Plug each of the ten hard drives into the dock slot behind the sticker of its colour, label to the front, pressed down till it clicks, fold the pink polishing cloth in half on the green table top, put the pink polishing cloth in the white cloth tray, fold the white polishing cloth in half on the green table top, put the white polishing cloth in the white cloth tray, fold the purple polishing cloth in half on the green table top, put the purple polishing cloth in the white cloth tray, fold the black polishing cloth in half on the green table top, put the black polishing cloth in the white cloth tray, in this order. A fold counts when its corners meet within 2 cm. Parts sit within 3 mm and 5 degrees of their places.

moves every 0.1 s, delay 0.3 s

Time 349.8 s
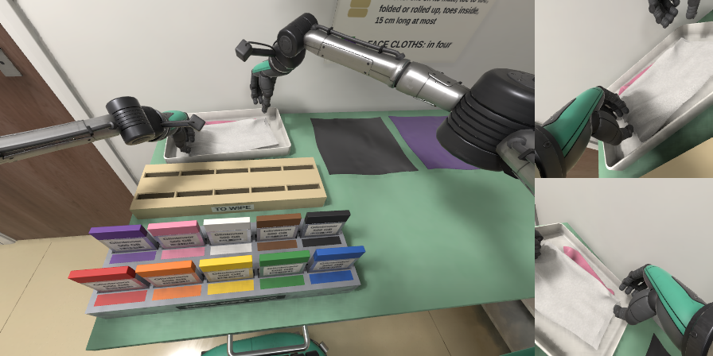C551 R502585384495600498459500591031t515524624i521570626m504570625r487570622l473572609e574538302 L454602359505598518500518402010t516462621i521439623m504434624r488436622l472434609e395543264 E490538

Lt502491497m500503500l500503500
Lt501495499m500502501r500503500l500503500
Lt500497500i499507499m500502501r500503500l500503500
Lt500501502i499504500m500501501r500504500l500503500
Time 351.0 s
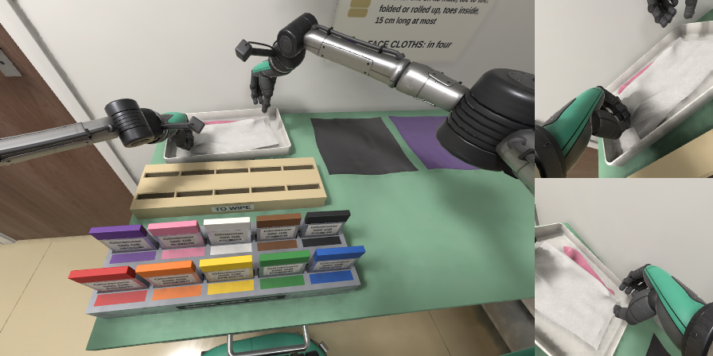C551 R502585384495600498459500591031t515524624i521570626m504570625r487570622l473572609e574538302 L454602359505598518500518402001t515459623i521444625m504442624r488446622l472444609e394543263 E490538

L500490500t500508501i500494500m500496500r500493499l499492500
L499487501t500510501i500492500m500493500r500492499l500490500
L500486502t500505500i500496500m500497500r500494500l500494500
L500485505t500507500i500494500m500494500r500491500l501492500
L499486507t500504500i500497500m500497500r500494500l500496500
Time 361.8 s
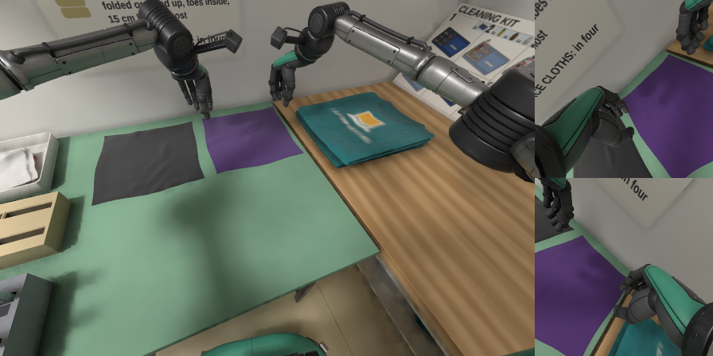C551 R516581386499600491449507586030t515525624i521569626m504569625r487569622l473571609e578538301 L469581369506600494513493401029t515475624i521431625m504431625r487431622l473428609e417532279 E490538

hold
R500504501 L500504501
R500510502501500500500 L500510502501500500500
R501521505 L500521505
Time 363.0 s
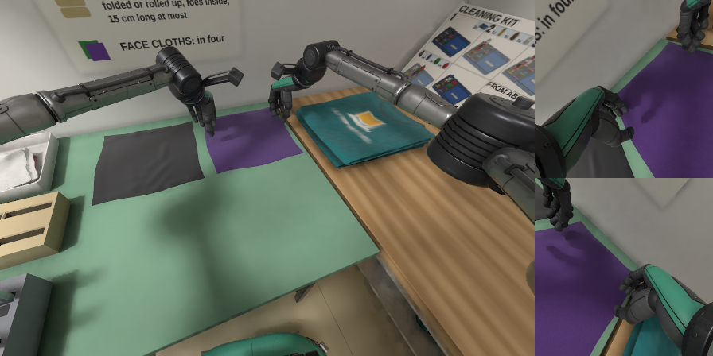C551 R517600390498600493448505585029t515525624i521569626m504569625r487569622l473571609e574546301 L469600373506600497512496401029t515475624i521431625m504431625r487431622l473428609e419541280 E490538

R500506500 L500506500
hold
R500500499
L500499499
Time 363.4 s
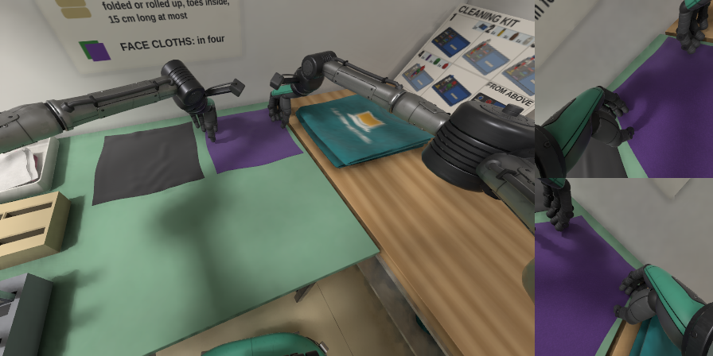C551 R516603390498600493448505585029t515525624i521569626m504569625r487569622l473571609e573548300 L469603373506600497513497401029t515475624i521431625m504431625r487431622l473428609e419542280 E490538

hold
hold
hold
R501499500
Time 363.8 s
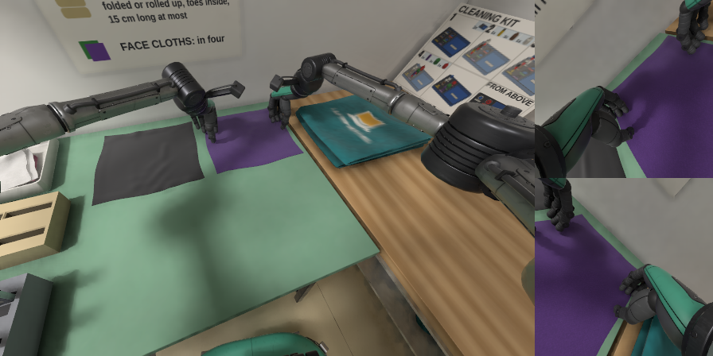C551 R516604390498600494448505585029t515525624i521569626m504569625r487569622l473571609e574548300 L469604373506600497513497401029t515475624i521431625m504431625r487431622l473428609e419542280 E490538

hold
L501499500
hold
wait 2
L500500499
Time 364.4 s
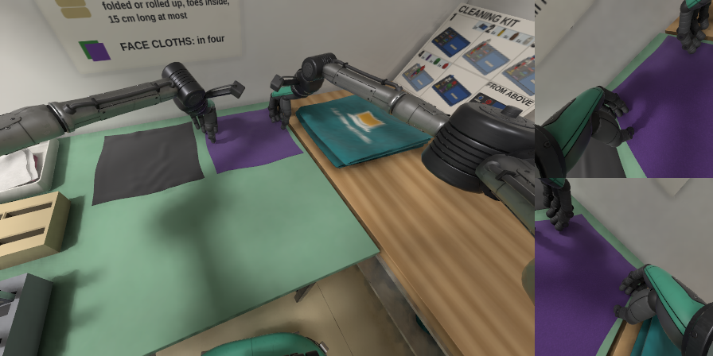C551 R517603390498600494448505585029t515525624i521569626m504569625r487569622l473571609e574548300 L469603373506600497513497401029t515475624i521431625m504431625r487431622l473428609e420542280 E490538

R500501499 L500501499
R501501497 L500501497
R502500495 L501501496
R502500494 L502500494
R502500494 L503500494
R502500494 L503499494
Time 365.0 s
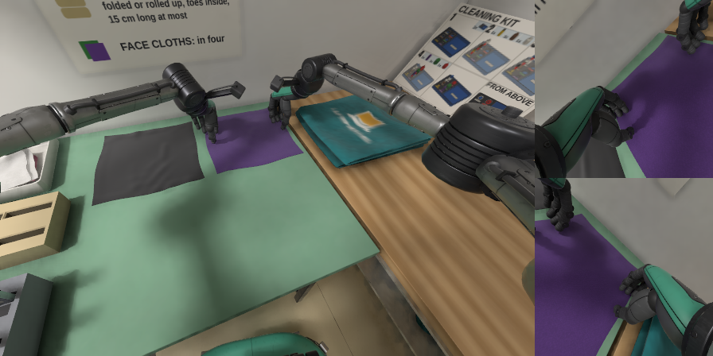C551 R517604389498600494448504585030t515525624i521569626m504570625r487569622l473571609e575548300 L469604372506600497513497401029t515475624i521431625m504431625r487431622l473428609e419542280 E490538

R502500494m500499500e508497498 L502499494
R502500494 L502500494
R502500493 L502500494
R502500493 L502500494
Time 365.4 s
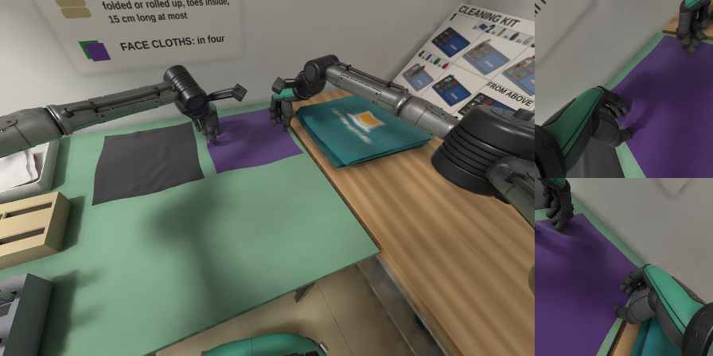C551 R518604387498600494448504585030t515525624i521569626m504570625r487569622l473571609e578548299 L470604370505600497513497401029t515475624i521431625m504431625r487431622l473428609e417542280 E490538

R502500494 L502500494
R503500494 L502500494
R502500494m500499500 L502500494m500500501
R502500494 L502500494
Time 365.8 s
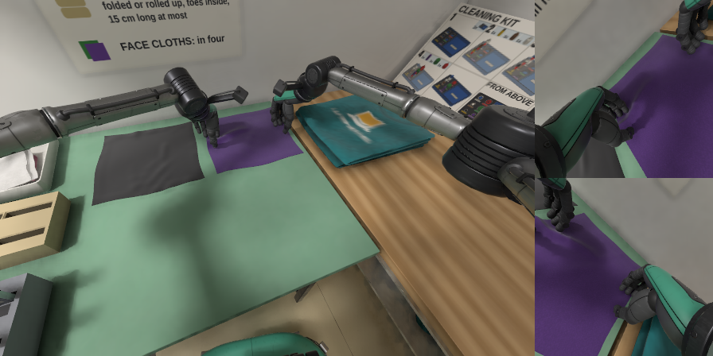C551 R519604384498600494448504585029t515525624i521569626m504569625r487569622l473571609e581547298 L471604368505600498513497401029t515475624i521431625m504431625r487431622l473428609e416542279 E490538

R502500494 L502500494
L502500496m500502500
hold
L501501499499500499500m500503499
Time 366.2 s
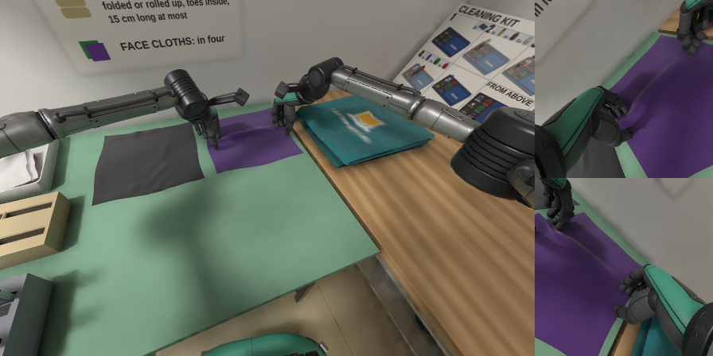C551 R519604382498600494448504585030t515525624i521569626m504569625r487569622l473571609e584547297 L472604365505600498513497401030t515475624i521431625m504429626r487431622l473428609e415542278 E490538

hold
hold
Rm500498500
L500500499501500500500
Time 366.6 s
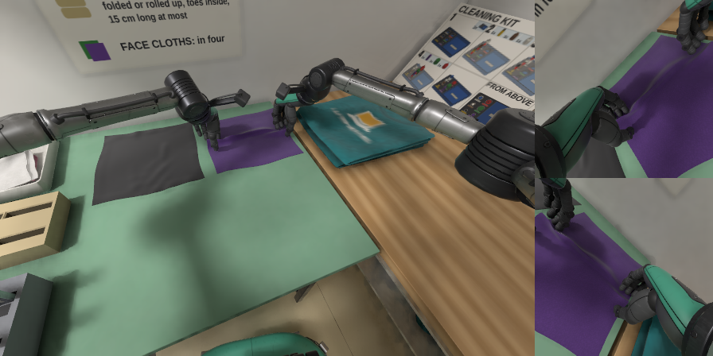C551 R519604381498600494448504585030t515525624i521569626m504569625r487569622l473571609e584547297 L472604365506600497513496401030t515475624i521431625m504430626r487431622l473428609e415542278 E490538

R501500499503500502500 L500500499504500501500m501502499
R501499498506500504500 L500500498507500501500
R502499498508500506500 L501500498509500501500e493498496
R501500499508500506500m500500499 L501500498509500501500
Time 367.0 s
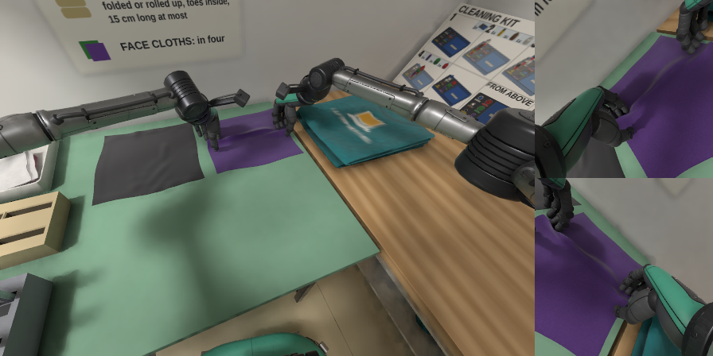C551 R519604381497600495448503585029t515525624i521569626m504568625r487569622l473571609e585548297 L472604365506600499513499401029t515475624i521431625m504431625r487431622l473428609e414542278 E490538

R500501501m500501500 L500501500506500501500m499499501
R498501504502500501500 L499501503
R497502506 L498502504
R497502507t500502500m500501500 L498502504t502499501
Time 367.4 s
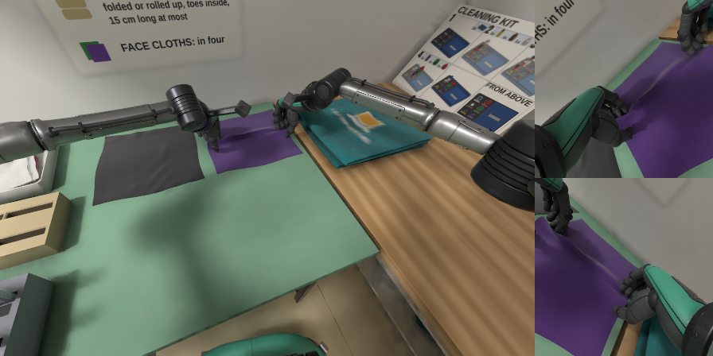C551 R519604382491599505448491585030t515524625i521569626m504568625r487569622l473571609e590550294 L472604365504599511513510401029t514476624i521431625m504432625r487431622l473428609e411543277 E490538

R498502507 L497502504
R498502507t500505499 L498502505t502496500
R498502507t500505499 L498503505
R497502507t500505499 L498503505t501493499
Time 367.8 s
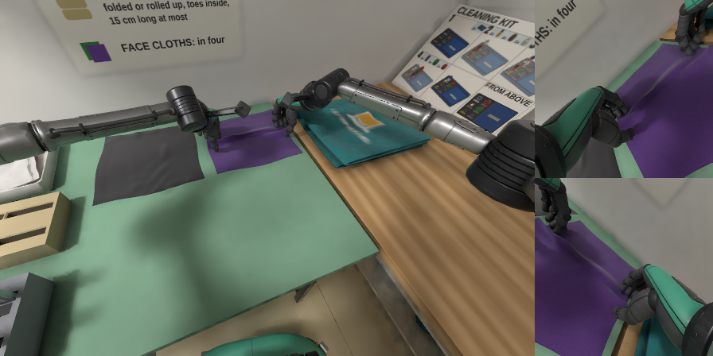C551 R519604384490599505448490585032t515522625i521569626m504569625r487569622l473571609e588550295 L472603366504599511513510401033t515479625i521431625m504431625r487431622l473428609e412543277 E490538

R497502507 L497503505
R498501507t499504499 L498503505t500492499
Lt500492499
R499501503
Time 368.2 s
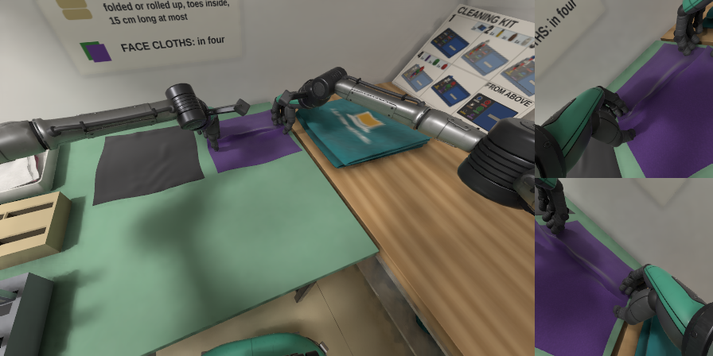C551 R518604387490599505448491585030t516524624i521569626m504569625r487569622l473571609e586550296 L471603367504599510513510401032t516478625i521431625m504431625r487431622l473428609e412543277 E490538

Lt500492498
Rt500501500
Lt499495499
Rt500501501 L499501501
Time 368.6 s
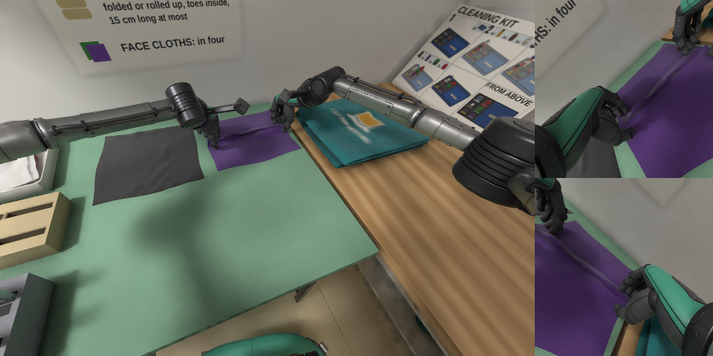C551 R518604387490599505448490585028t515526624i521569626m504569625r487569622l473571609e585550297 L471604368504599510513510401027t516473624i521431625m504431625r487431622l473428609e412543277 E490538

Lt499498500
R500500500497500498500t500500501 L499500501496500500500
R499500500493500495500t500502500i500499500r500499500 L499498502488499499500m500501500
R498499501493500496500t499500500i500498500m500498500r500498500l500498500 L500497502488500498500i500501500r500505500l500506500
R499498500496500498500 L501497501493500499500t500503501i500502500m500502500r500502500l500502500
